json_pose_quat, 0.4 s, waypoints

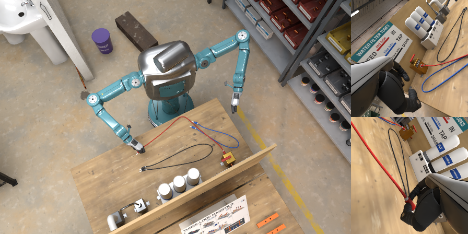R 523 -359 73, 26 -9 -96, 71 69 13, 2, tips 17 34 106, 18 57 109, 6 45 63. L 478 339 179, 36 -5 -93, -81 47 -34, 14, tips 18 -27 106, 17 -67 108, 6 -43 74. Base. Camera 1080 -209 1897, -37 8 -93, 30 95 -3
{"right": {"position": [0.523, -0.359, 0.073], "rotation": [0.137, 0.391, 0.910, 0.012], "gripper": 0.002, "thumb": [0.017, 0.034, 0.106], "index": [0.018, 0.057, 0.109], "middle": [0.006, 0.045, 0.063]}, "left": {"position": [0.478, 0.339, 0.179], "rotation": [0.146, -0.500, 0.846, -0.116], "gripper": 0.014, "thumb": [0.018, -0.027, 0.106], "index": [0.017, -0.067, 0.108], "middle": [0.006, -0.043, 0.074]}, "base": [0.000, 0.000, 0.000]}

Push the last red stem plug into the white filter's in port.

{"right": {"position": [0.524, -0.356, 0.084], "rotation": [0.143, 0.341, 0.929, 0.031], "gripper": 0.000, "thumb": [0.018, 0.041, 0.103], "index": [0.019, 0.049, 0.104], "middle": [0.006, 0.045, 0.064]}, "left": {"position": [0.479, 0.339, 0.178], "thumb": [0.018, -0.027, 0.107], "middle": [0.006, -0.043, 0.073]}}
